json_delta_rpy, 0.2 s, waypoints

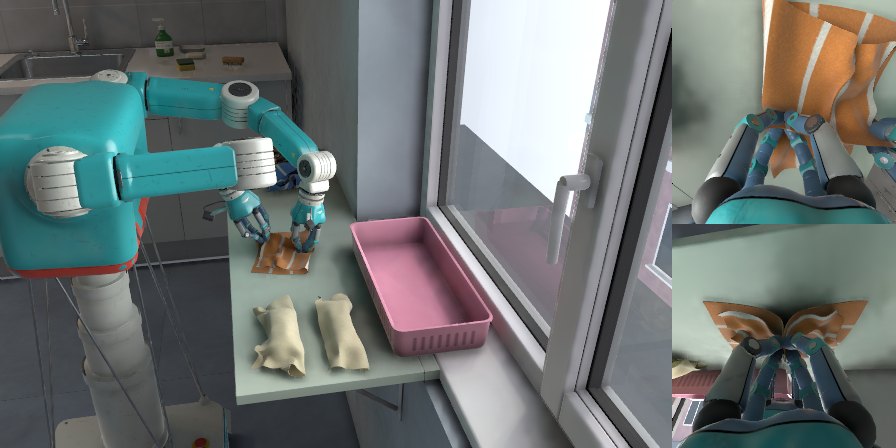R 384 28 49, 43 -6 -90, 72 63 30, 5, tips 0 -9 123, 8 0 123, 0 10 125, -9 0 125. L 478 15 16, -19 2 -98, -78 -61 13, 5, tips 0 9 125, 9 0 124, 0 -9 124, -9 0 124. Base. Camera 335 -1285 768, 15 87 -47, 98 -18 -1

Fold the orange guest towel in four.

{"right": {"position": {"x": 0.2, "y": 0.0, "z": 0.0}, "grip": 0.00, "thumb": {"thumb_x": 0.0, "thumb_y": 23.4, "thumb_z": -16.5}, "index": {"index_x": -31.0, "index_y": 0.0, "index_z": -25.3}, "middle": {"middle_x": 0.0, "middle_y": -34.3, "middle_z": -28.2}, "ring": {"ring_x": 34.8, "ring_y": 0.0, "ring_z": -29.7}}, "left": {"position": {"x": 1.4, "y": 0.4, "z": -3.4}, "grip": 0.00, "thumb": {"thumb_x": 0.0, "thumb_y": -27.2, "thumb_z": -19.2}, "index": {"index_x": -33.4, "index_y": 0.0, "index_z": -26.7}, "middle": {"middle_x": 0.0, "middle_y": 31.1, "middle_z": -25.9}, "ring": {"ring_x": 34.8, "ring_y": 0.0, "ring_z": -28.0}}, "base": {"forward": -0.1, "left": 0.0, "turn_left": 0.0}}
